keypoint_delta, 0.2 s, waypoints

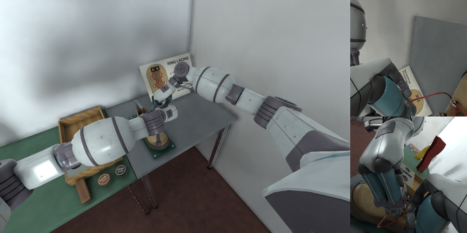R -90 563 603, -23 97 1, -83 -19 -53, 0, tips 24 48 133, 28 66 135, 9 56 79. L -70 550 564, -42 60 68, -85 0 -52, 6, tips 21 -39 153, 24 -78 155, 9 -54 93. Base. Head -23 45. Camera 1536, 0 71 70, 100 0 0

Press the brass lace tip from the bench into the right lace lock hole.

R500500500t501506497i501495497m500500500 L494510508500494506509494509t500502500i499500500m500500500 B499500500 E501500
